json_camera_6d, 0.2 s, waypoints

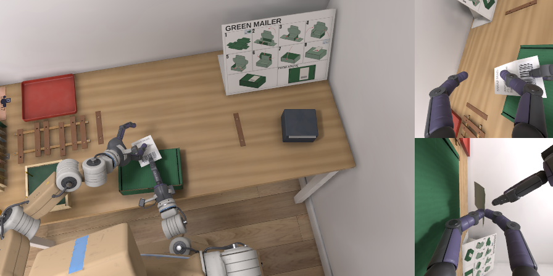R -189 82 1358, -35 -88 33, 0 -35 -94, 0, tips 0 -6 145, 0 6 146. L -232 -5 1331, 39 -44 81, 41 87 27, 61, tips 0 39 146, 0 -38 147. Base. Camera 1438, 0 -35 -94
{"right": {"position": [-0.189, 0.082, 1.358], "rotation": [-0.935, 0.332, -0.123, -0.001, -0.350, -0.937], "gripper": 0.000, "thumb": [0.000, -0.006, 0.145], "index": [0.000, 0.006, 0.146]}, "left": {"position": [-0.232, -0.005, 1.331], "rotation": [0.822, -0.227, -0.521, 0.413, 0.869, 0.273], "gripper": 0.061, "thumb": [0.000, 0.039, 0.146], "index": [0.000, -0.038, 0.147]}, "base": [0.000, 0.000, 0.000]}

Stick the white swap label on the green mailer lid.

{"right": {"position": [-0.187, 0.081, 1.358], "rotation": [-0.935, 0.331, -0.123, -0.001, -0.350, -0.937], "gripper": 0.000, "thumb": [0.000, 0.007, 0.139], "index": [0.000, -0.012, 0.137]}, "left": {"position": [-0.230, -0.006, 1.332], "rotation": [0.823, -0.227, -0.521, 0.413, 0.869, 0.273], "gripper": 0.061, "thumb": [0.000, 0.039, 0.146], "index": [0.000, -0.038, 0.147]}, "base": [-0.002, 0.012, -0.030]}
